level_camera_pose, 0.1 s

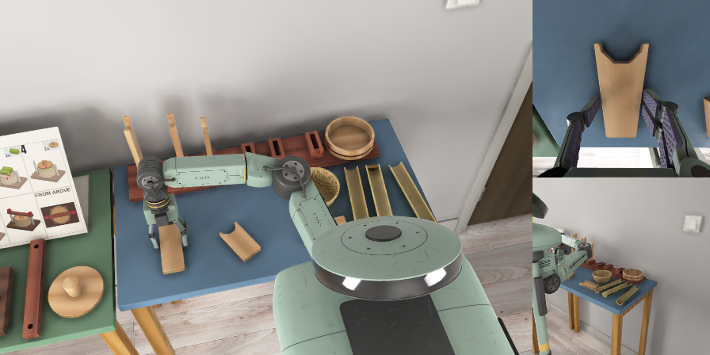R -336 1314 811, 4 98 -20, 98 0 20, 68. Base. Camera 1341, -4 79 61, 100 5 0
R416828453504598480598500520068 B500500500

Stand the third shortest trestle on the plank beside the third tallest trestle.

R416829453504598480598500520054
